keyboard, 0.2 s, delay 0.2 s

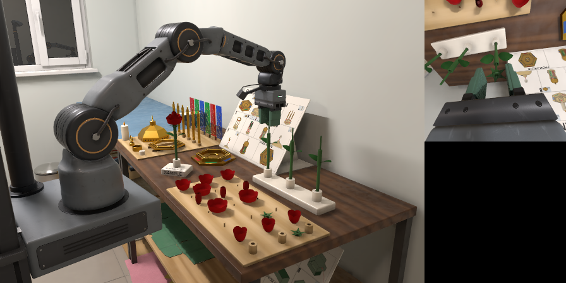R 182 254 1099, 1 100 0, -52 0 86, 39. Base. Camera 476, -1 28 96, 100 2 0

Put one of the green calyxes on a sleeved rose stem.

> a1 f9 x3
